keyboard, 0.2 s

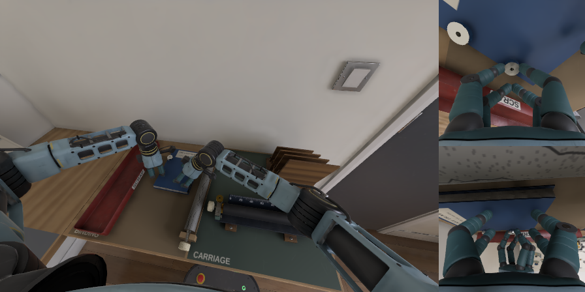R -151 543 337, -57 81 15, -26 0 -97, 60, tips 18 -38 131, 19 38 131, -19 38 131, -19 -38 131. L -265 550 355, -8 100 -4, 42 0 -91, 18, tips 19 17 131, 19 -17 131, -19 -6 127, -19 6 127. Base. Camera 588, 0 74 68, 100 0 0

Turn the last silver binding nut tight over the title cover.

R> z11 L> w7 e20 x15 index -1 -1 1
